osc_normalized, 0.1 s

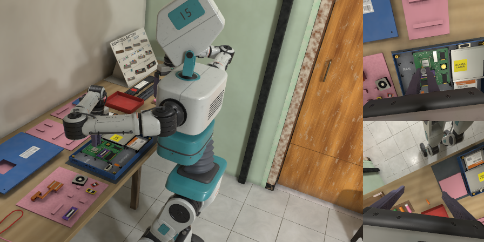R 304 -355 175, 0 0 -100, 55 83 0, 128. L 431 109 72, 0 0 -100, -1 -100 0, 18. Base. Camera -409 1313 1094, 29 -81 -51, -91 -40 12

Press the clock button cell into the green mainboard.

[0.000, 0.000, 0.000, 0.000, 0.000, 0.000, -1.00, -0.017, -0.120, -0.006, 0.000, 0.000, 0.000, 0.86, 0.000, 0.000, 0.000]
